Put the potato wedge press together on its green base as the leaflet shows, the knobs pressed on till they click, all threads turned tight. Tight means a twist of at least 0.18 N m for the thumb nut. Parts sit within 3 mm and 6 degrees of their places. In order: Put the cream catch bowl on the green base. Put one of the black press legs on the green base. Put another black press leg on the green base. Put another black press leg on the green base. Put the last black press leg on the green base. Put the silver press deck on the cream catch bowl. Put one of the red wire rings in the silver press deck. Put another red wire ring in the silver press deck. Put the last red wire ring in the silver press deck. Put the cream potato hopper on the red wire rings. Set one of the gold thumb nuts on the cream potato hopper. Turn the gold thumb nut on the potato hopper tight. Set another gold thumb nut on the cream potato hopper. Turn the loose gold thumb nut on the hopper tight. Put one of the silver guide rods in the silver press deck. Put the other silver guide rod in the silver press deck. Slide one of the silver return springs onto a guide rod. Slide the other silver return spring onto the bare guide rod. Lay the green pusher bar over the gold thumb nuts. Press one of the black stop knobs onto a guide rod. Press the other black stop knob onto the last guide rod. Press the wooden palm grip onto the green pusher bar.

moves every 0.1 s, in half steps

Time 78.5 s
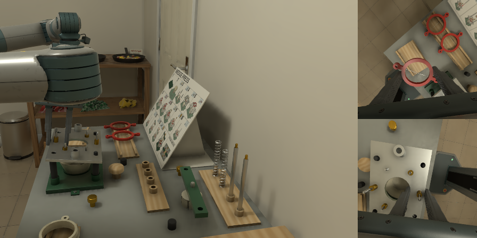C520 R410607472487599496404486475040e449534395 L405589537500600500596500471087e359537606

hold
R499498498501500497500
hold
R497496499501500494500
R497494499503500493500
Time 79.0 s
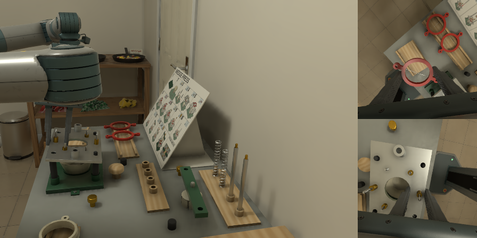C520 R410607472487599496404486475040e449534396 L405589537500600500596500471087e359537606

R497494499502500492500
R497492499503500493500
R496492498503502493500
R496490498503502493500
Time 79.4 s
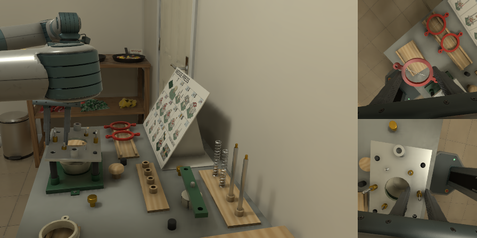C520 R410607472490599497404490475040e449533396 L405589537500600500596500471087e359537606

R496492498
R496496498501500497500
hold
hold
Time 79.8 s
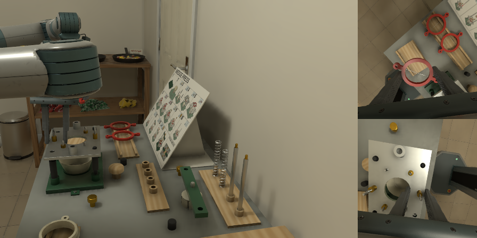C520 R409606472493600498403493476040e449532397 L405589537500600500596500471087e359537606

hold
hold
hold
hold
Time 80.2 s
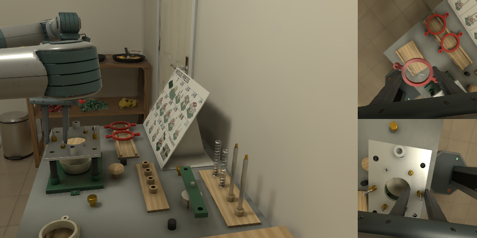C520 R409606472493600499403493476040e449532396 L405589537500600500596500471087e359537606

hold
R496496498
hold
hold
hold
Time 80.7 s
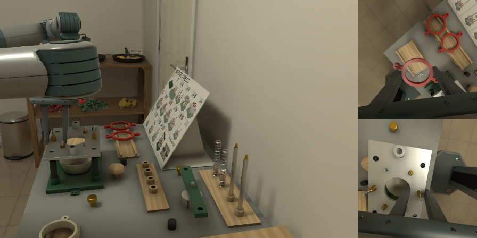C520 R409606472493600498403493476040e449532397 L405589537500600500596500471087e359537606

L520510486498500501500
L545524477
L573540464496500501500
R501498497 L590548458493500500500
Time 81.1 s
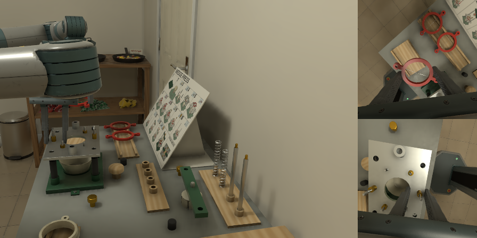C520 R409606472493600498403493476040e449532397 L410592535499600499596501471087e365539603

L597554455493500500500
L599556454493500500500
L599558454493498500500e570534450
L599560454493498500500e569534445
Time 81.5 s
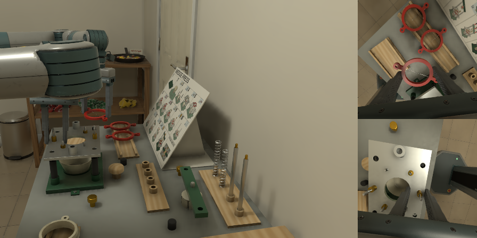C520 R409606472493600498403493476040e449532397 L429603526497600494596501471087e378546595

L599560454493500500500e567538442
L599562454492500498500e565542439
L596562456493500497500e558536440
L586564460494500499500
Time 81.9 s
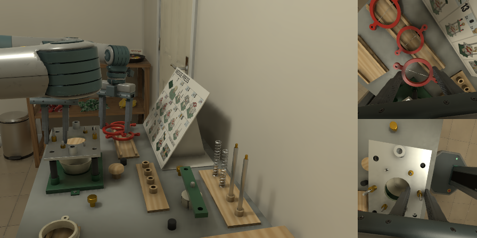C520 R409606472493600498403493476040e449532397 L447615518496599489596501472087e389552585

L564558470
L541552482
L519544492
L505538497
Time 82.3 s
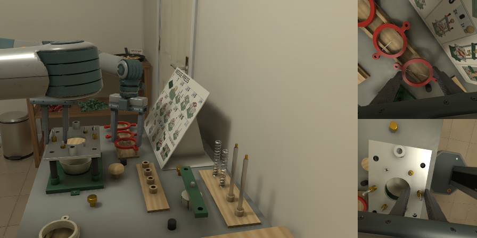C520 R409606472493600499403493476040e449532397 L457625514496599488596501471087e395558578

L499524498
L499510498499498498512
hold
hold
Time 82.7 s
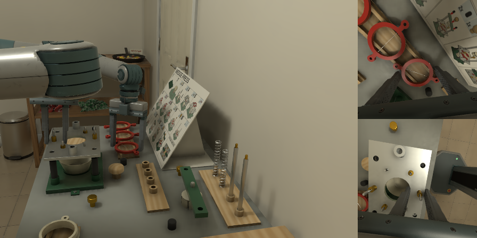C520 R409606472493600499403493476040e449532397 L457629514496599487596500472099e394560578

hold
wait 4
L499494498
L499474498
L498454497498502501500
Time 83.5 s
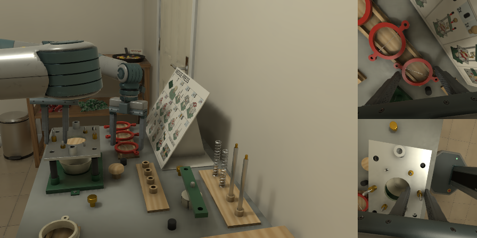C520 R409606472493600499403493476040e449532397 L457626514496599487596500472099e394559578

L497448495492510503500
L492454491482520505500
L489464488475526510500
L485472486472530512494
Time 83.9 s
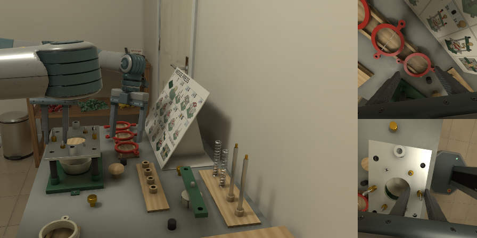C520 R409606472493600499403493476040e449532397 L456619512490597477592500461099e394557579

L485476481472530512500
L482478481473530514482
L478480479474530515500
L476484480474530518485
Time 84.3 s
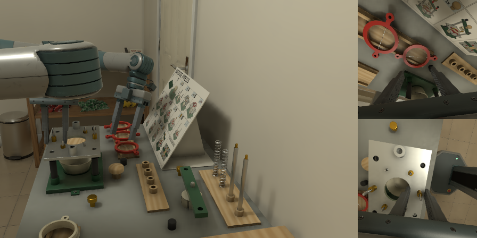C520 R409606472493600499403493476040e449532397 L453616510478591466584500446077e395559577

L475488478474530518500
L475490481476530519484
L475490481478530520500e528512456
L473492482479530522490e532510451
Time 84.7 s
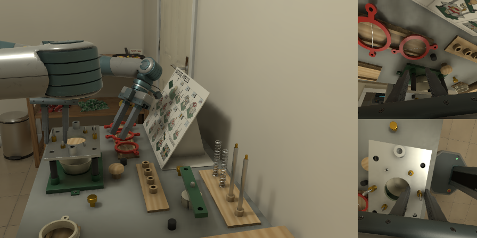C520 R409606472493600498403493476040e449532397 L448614506458580457571500429036e399563571

L473494482480530524500e536502446
L473496482480530524500e536498443
L473498482481530522500e540492438
L474502484484528523500e538498432
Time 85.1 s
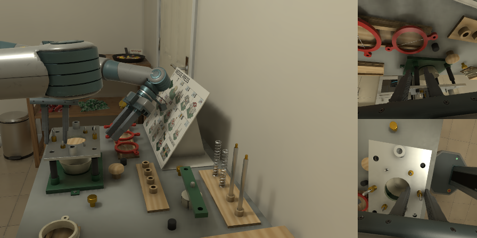C520 R409606472493600498403493476040e449532397 L444614503439567458556500417036e405562562

L476508487486526522500e537498431
L480512489489522520500e531500432
L488510494e523498452
L493504497498506504500e513498474
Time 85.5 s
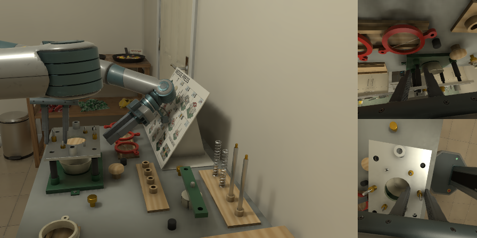C520 R409606472493600498403493476040e449532397 L441616501427557462546500411036e410562552

hold
hold
hold
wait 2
L496498501
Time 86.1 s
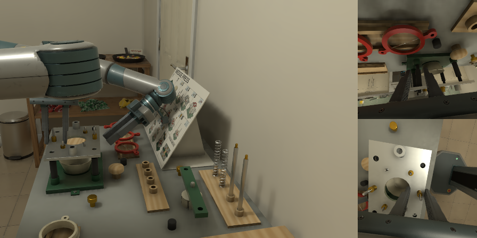C520 R409606472493600499403493476040e449532397 L441616501427557462546500411036e410562552

hold
hold
hold
L487500495
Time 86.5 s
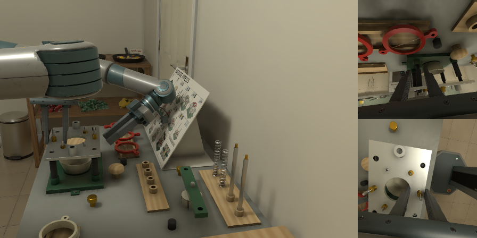C520 R409606472493600498403493476040e449532397 L441616502427557462546500411036e410562552

L476502490
L466502482
L464502479
R497496499 L464500479
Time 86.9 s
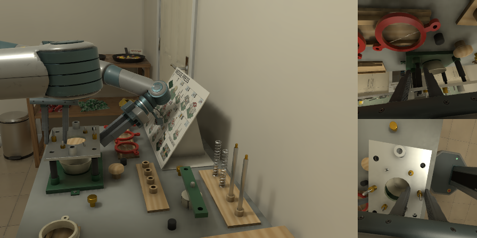C520 R409606472493600498403493476040e449532397 L435617499427557462546500411036e407563557

R497494499 L466500479500500500500
R499492498500500500500 L473498485
R499492498 L480498489
R499492498 L487498495
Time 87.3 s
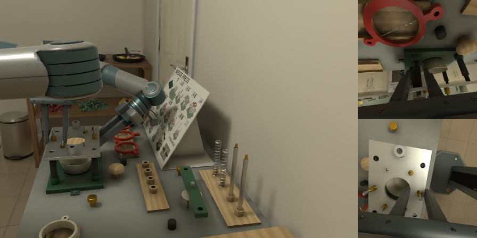C520 R409605472492600498403492476040e449532396 L431617496427557463546500411036e405564560

R499492498 L492498496500500500491e502498496
R499492498 Le505494494
hold
hold
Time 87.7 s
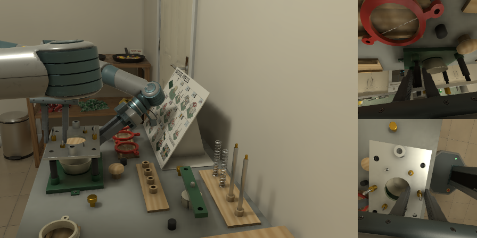C520 R409605472492600498403492476040e449532396 L431617496427557463546500411027e405563560

hold
L497498499500500500496
hold
L497498499500500500495
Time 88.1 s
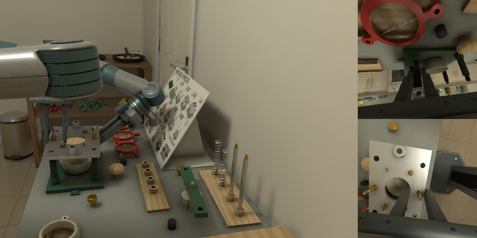C520 R409605472492600498403492476040e449532396 L431617496427557463546500411019e405563560

hold
hold
L497496499500500500491
hold
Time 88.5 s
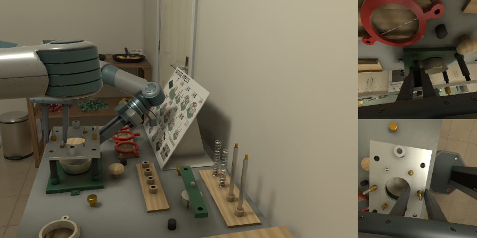C520 R409605472492600498403492476040e449532396 L431617496427557463546500411018e405563560

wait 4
R499494498
R499490498
R499486498
R497484499
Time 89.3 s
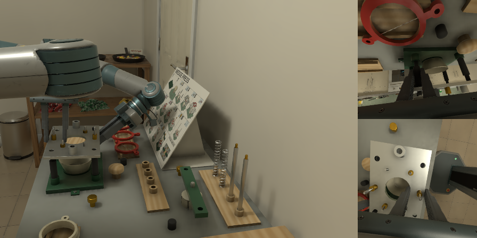C520 R409604472492600498403492476040e449531396 L431617496427557463546500411018e405563561

hold
hold
hold
R499494498
R499492498504500495500
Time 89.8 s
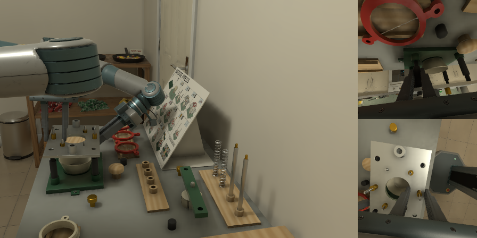C520 R409603472492600498403492476040e449531396 L431617496427557463546500411018e405563561

R499492498504500492500
R499492498503500491500
R499492498503500491500
R500492500503500491500 L497498499501500502500
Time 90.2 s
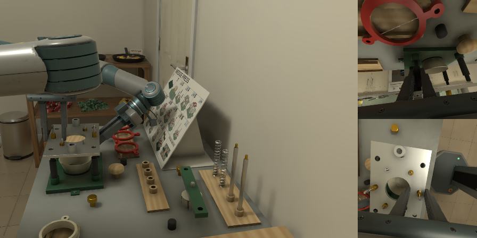C520 R409603472496600500403496476040e449529396 L431617496427557463546500411018e405563561

R500492500
R500492500501500494500
L499498498
L499502498
